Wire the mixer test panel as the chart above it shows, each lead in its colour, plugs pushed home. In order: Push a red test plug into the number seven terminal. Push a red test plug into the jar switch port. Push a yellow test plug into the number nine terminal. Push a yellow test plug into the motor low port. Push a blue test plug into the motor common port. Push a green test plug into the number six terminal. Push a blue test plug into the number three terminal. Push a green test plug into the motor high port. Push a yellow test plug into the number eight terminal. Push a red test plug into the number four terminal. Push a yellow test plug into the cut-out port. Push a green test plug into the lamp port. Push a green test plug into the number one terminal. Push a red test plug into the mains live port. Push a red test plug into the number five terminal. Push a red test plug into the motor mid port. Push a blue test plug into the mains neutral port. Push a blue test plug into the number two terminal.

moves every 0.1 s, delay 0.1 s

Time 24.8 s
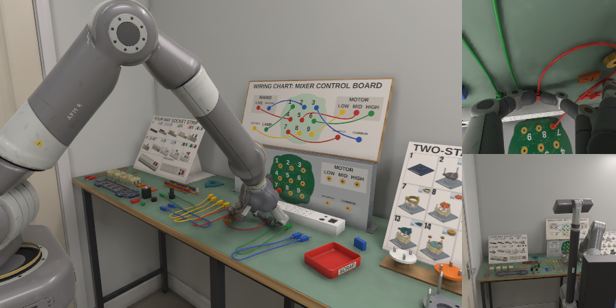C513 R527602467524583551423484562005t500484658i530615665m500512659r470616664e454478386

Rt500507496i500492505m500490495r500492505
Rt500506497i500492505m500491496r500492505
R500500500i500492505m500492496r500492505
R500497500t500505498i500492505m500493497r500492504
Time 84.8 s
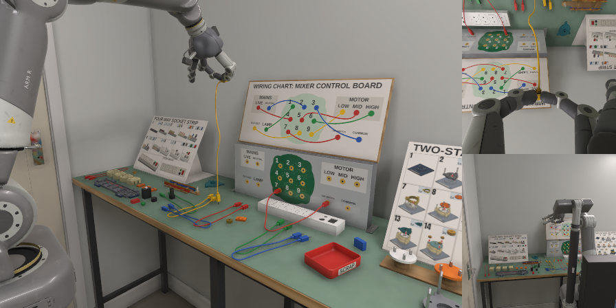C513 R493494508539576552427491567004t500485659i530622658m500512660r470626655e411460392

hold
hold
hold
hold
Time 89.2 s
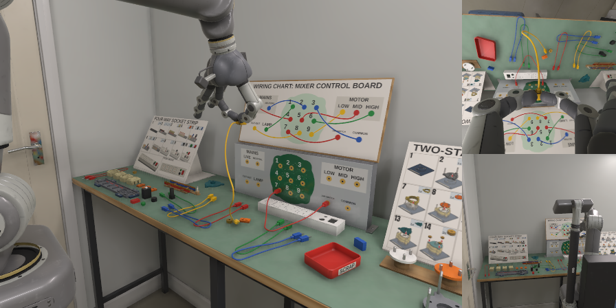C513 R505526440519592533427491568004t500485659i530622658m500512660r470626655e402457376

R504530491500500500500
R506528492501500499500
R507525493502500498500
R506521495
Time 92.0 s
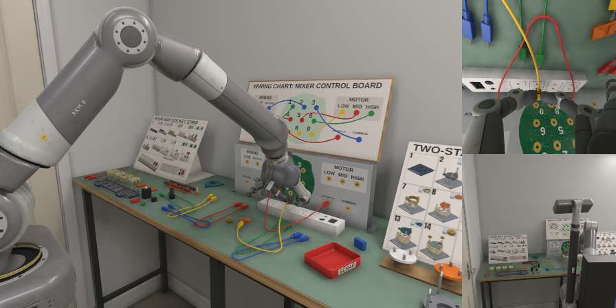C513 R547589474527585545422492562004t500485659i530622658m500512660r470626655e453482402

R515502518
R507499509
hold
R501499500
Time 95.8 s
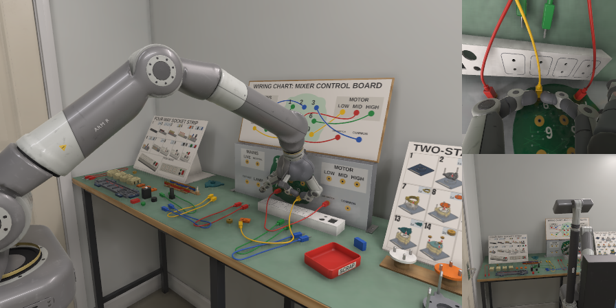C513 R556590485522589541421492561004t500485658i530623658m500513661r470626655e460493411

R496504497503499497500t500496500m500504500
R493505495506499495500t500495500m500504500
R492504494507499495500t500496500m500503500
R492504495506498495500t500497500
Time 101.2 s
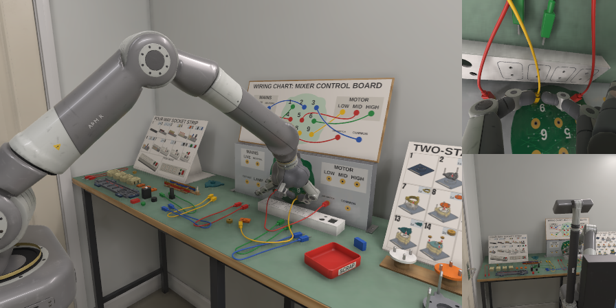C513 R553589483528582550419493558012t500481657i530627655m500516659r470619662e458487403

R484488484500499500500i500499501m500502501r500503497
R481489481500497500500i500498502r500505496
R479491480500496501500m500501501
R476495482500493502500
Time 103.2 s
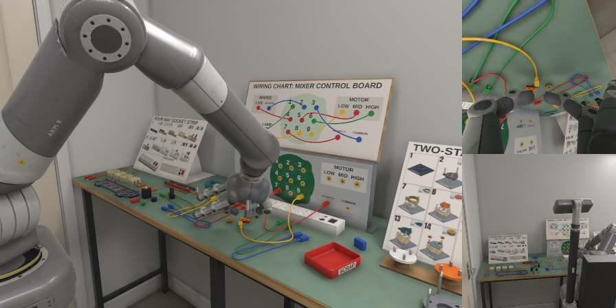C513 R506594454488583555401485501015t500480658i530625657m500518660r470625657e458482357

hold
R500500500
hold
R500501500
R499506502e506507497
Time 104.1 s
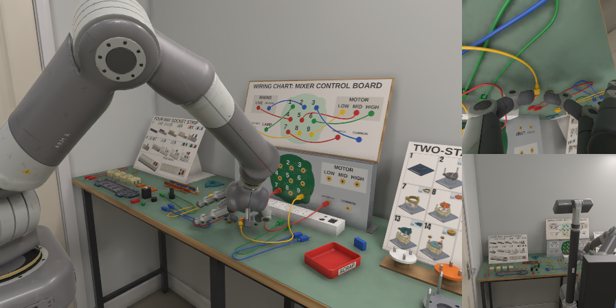C513 R506600456487583555401484502015t500480658i530625657m500518660r470625657e464488354

R500508505e507508499
R500504504e504504500
hold
hold
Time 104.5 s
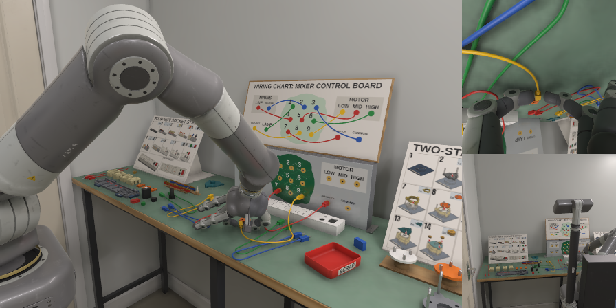C513 R506602458487583555401484502015t500480658i530625657m500518660r470625657e466491354

Rt500504500m500496500
Rt500505500m500495500
hold
Rt500504500m500495500
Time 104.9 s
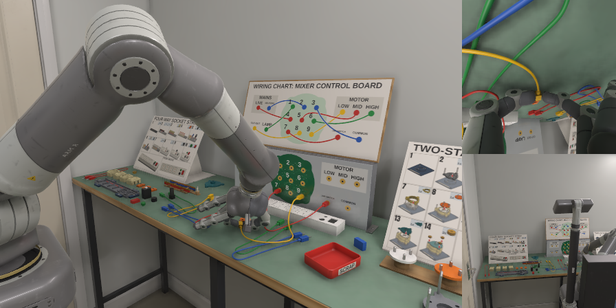C513 R506602458487583555401484502006t500484658i530625657m500514660r470625657e466491353

Rt500503500m500495500
Rt500499500m500499500
Rt500501498i500498502m500495497r500497502
Ri500497503r500496503
Rt500504498i500496503m500495497r500494505
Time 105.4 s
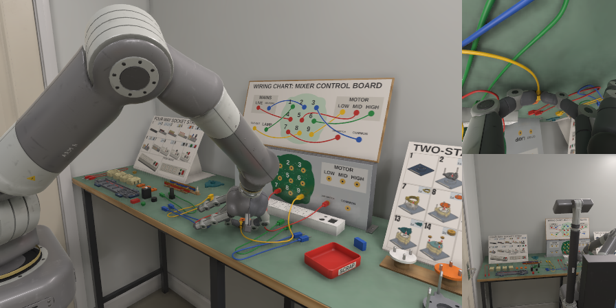C513 R506602458487583555401484502005t500484657i530624658m500512660r470622659e466491353

Ri500496503m500495498r500495504
Ri500497503m500494497r500495504
Rt500505498i500494505m500493497r500495504
R500500499i500493505m500492496r500496503
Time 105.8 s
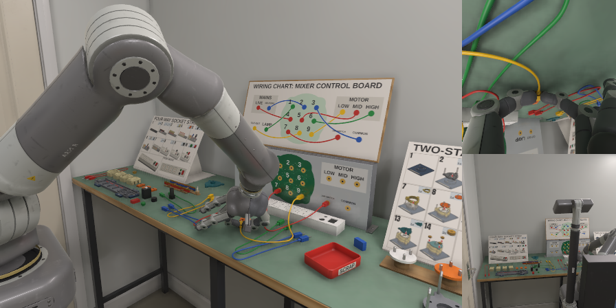C513 R506602458487583555401484502005t500484658i530619662m500512660r470616664e466491353

R500498497t500506497i500496503r500496503
R499495494i500497502m500490495r500496503e497500491
R499488492t500507496i500496502e495500486
R500481491i500496503m500489494r500497502e493499483
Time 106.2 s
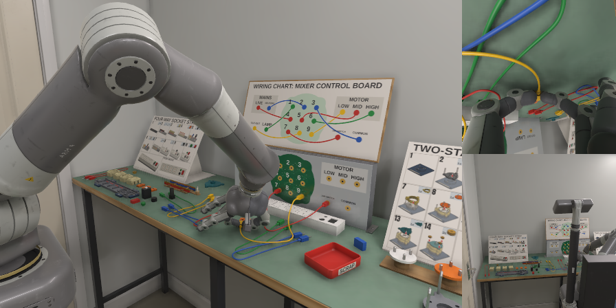C513 R506598455488583555401484502005t500484658i530611667m500512660r470611667e465490350

R500474492t500508496i500496503m500488494r500497502e491496484
R500469493
R500464495t500509495i500497502m500486492r500497502
R499461497
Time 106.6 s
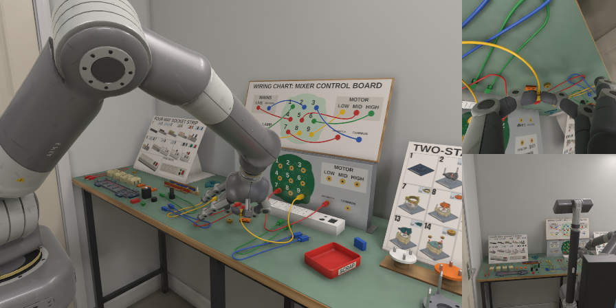C513 R506584452488583555401484502004t500484658i530608669m500512660r470608669e459486345

R499463498t500510494i500498501m500485491r500497502
R500469499e490493496
R501475500t500511493i500497501m500483490r500497501e496500493
R501481500i500496502r500498501e498500494
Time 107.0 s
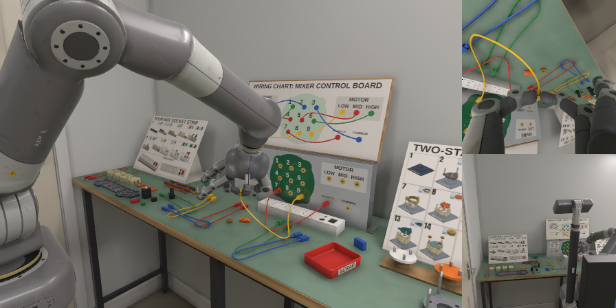C513 R506572451488583554401484502004t500484658i530606671m500512660r470605671e454482343

R500490501t500512493i500496502m500482489r500497502
Ri500496502m500481488r500497502
R500500500t500513492r500496502
Ri500497502m500480488
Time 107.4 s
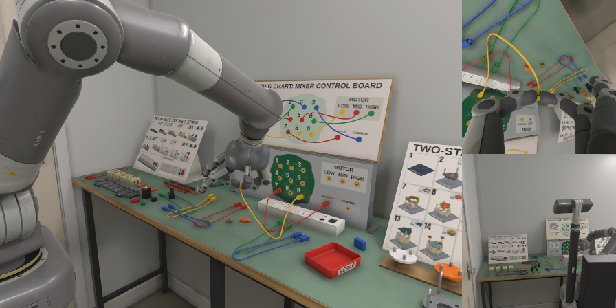C513 R506569452487583555401484502004t500484659i530601673m500512660r470602673e453482342

Rt500514491i500497502m500479487r500497501
Ri500497502r500497501
Ri500513492r500513492
Ri500513492r500513492
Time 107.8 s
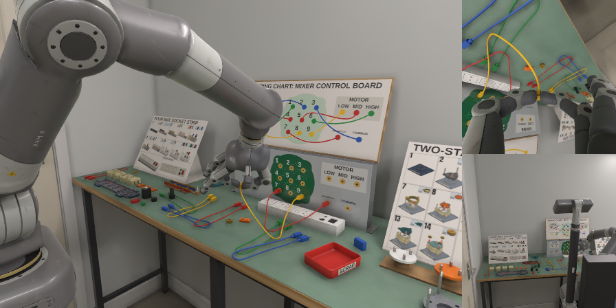C513 R506569451487583555401484502004t500484659i530605671m500512660r470605671e453482342

Ri500513492r500513492
Ri500512491r500512491
Ri500512491r500511492
Ri500511491r500509493
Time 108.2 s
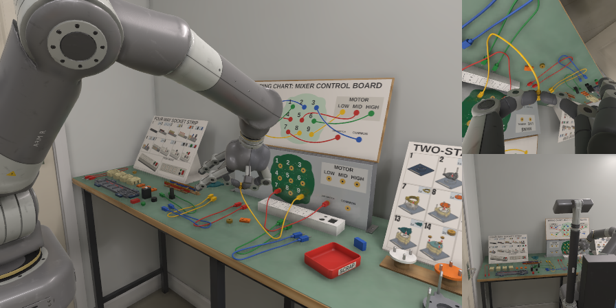C513 R506569452487583555401484502004t500484659i530619662m500512660r470618662e453482342

Rm500479486r500505496
hold
hold
hold
R511499501500504499500
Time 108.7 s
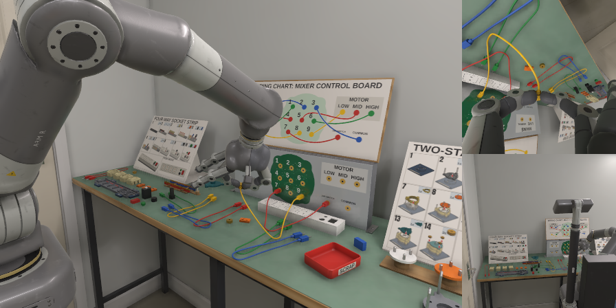C513 R506569452487583555401484502004t500484659i530625656m500512660r470623658e453482342

R523498501500509499500
R534497502500513499500
R542496503499516498500
R546495502499517498500
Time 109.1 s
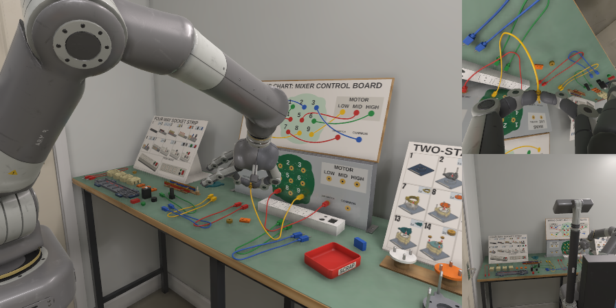C513 R518568452497583556403485517004t500484659i530625656m500512660r470623658e455482347

R548495503499518497500
R549495503499519497500
R549494503499519497500
R549495504499518497500
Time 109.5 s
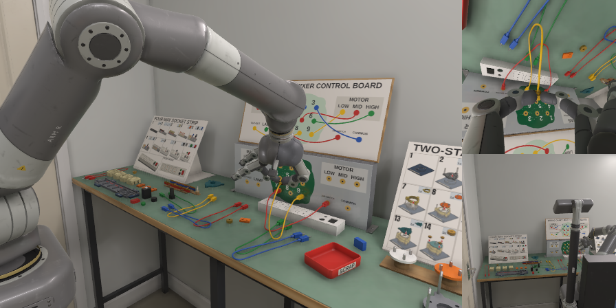C513 R540566454514584553410488543004t500484659i530625656m500512660r470623658e459482356

R548498506498517497500
R543507513498513497500
R535514520499508498500
R527512520
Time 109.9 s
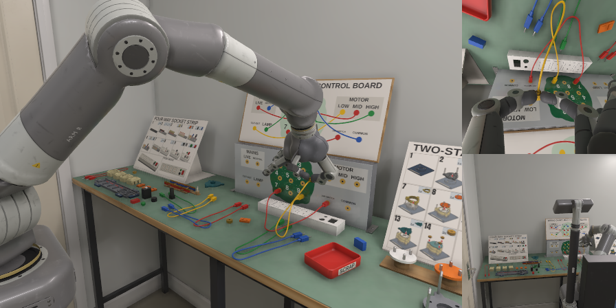C513 R560567458527585546421491561004t500484659i530625656m500512660r470623658e466488369

R518507517
R508502510
hold
hold
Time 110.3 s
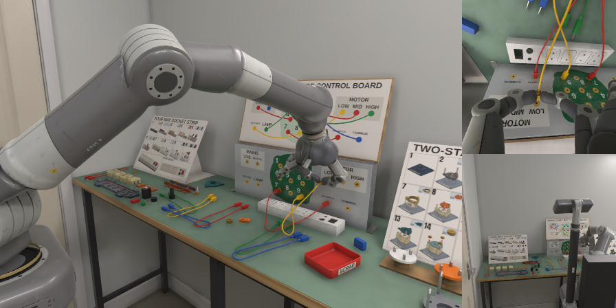C513 R567570464528585546422492563004t500484659i530625656m500512660r470623658e470492374

R500500499
hold
R500500501500501499500
R501499501
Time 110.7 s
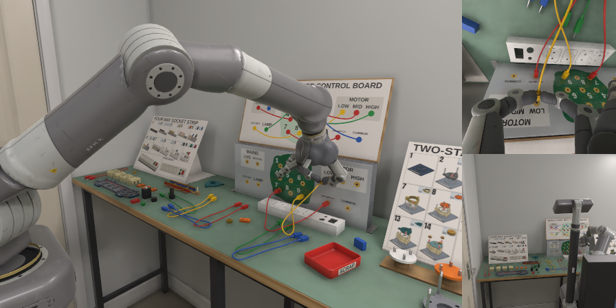C513 R567570464529584546423492563004t500484659i530625656m500512660r470623658e470492374

R502499502
R504500503
R504500504
R503499504
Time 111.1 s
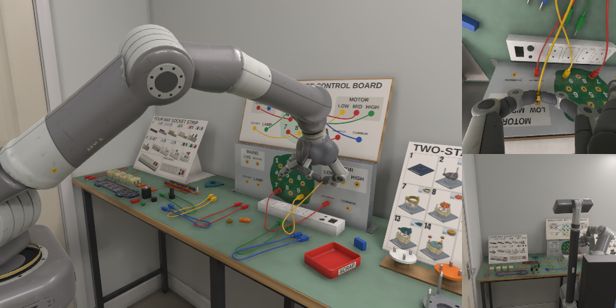C513 R568570465529584545423493563004t500484659i530625656m500512660r470623658e471493375

R503500504
R504501504
R503500503
hold
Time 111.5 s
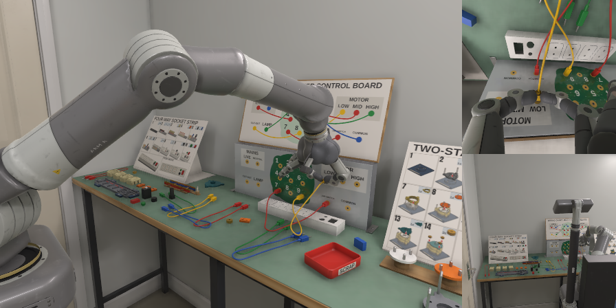C513 R569570467529584545423493563004t500484659i530625656m500512660r470623658e472494377

hold
hold
R502500503
R505501505
R506502507
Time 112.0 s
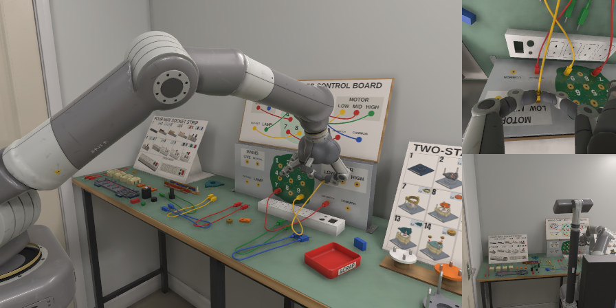C513 R570570467529584545423493563004t500484659i530625656m500512660r470623658e472495378

R507502508
R506502507
Ri500501499r500503498
hold
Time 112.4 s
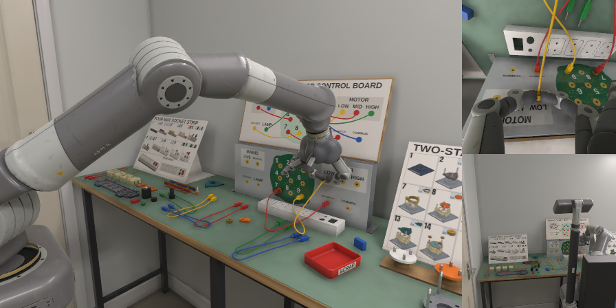C513 R571570468529584545423493564004t500485658i530625656m500512660r470624657e473497379

Rr500502498
Rt500511494m500483491
R502501502t500504498m500494497r500499500
R500500500t500499500m500501500r500502498
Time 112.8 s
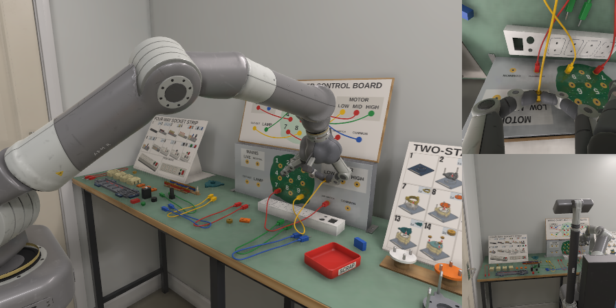C513 R571570468530584545423493563004t500485658i530626655m500512660r470622659e473496379

R499499499t500498500m500502500r500504496
R498498498t500496500m500504500
R496493496t500494500i500499501m500506500
R493488492t500496500
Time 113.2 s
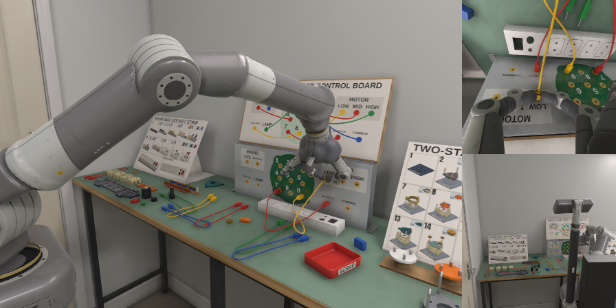C513 R570569468530584545423493563011t500481658i530626655m500516660r470622660e472495378

R487485486500501500500
R481487480500502501500m500501500r500503497
R478490477501505501500
R478493476501507501500
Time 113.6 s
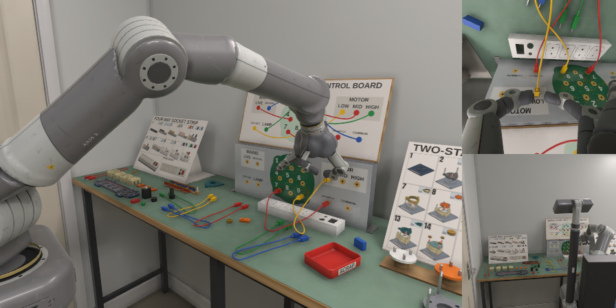C513 R564564461531584545425492566016t500479658i530625656m500519660r470621660e464485370

R478496476501510502500r500503497
R479498477501513502500
R479500478501514502500
R479500479502513501500r500503497
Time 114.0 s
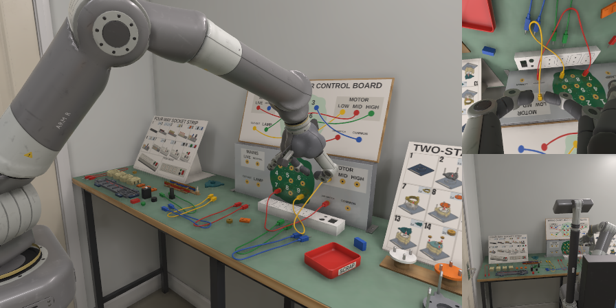C513 R553562449538583540440489579016t500479658i530625656m500519660r470620661e450474367

R480500479502513501500
R481501479501514502500r500503497
R483508482501512502500r500503497
R485518485501510501500r500506494
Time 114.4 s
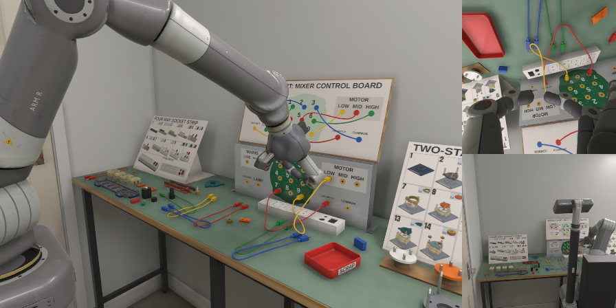C513 R546562441543583535455486588016t500479658i530625656m500519660r470618663e438467368

R489527487501508501500
R492531492500506500500r500507494
R495535495500503500500
R497536498500501500500r500503497
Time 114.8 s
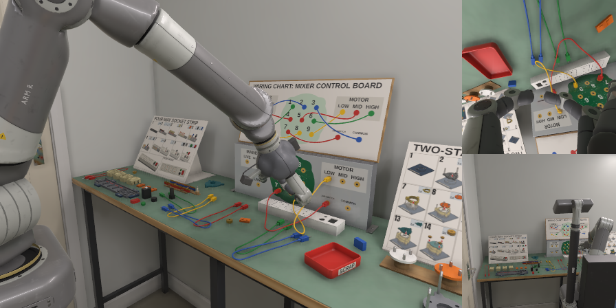C513 R542575436547583531465485593016t500479658i530625656m500519660r470621661e438467370

R499535498500501500500r500503497
R498532500
R499526500r500505496
R499519499
